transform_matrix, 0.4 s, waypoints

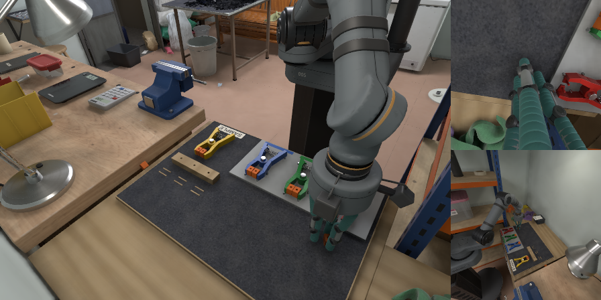R 562 218 33, -1 0 -100, -53 -85 0, 21. Base. Camera 902 260 529, -59 -48 -65, -59 81 -7
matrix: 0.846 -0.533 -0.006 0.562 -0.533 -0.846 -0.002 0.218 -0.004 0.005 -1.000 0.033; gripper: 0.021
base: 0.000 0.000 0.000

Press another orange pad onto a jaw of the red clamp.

matrix: 0.831 -0.556 -0.006 0.559 -0.556 -0.831 -0.002 0.218 -0.004 0.005 -1.000 0.049; gripper: 0.009
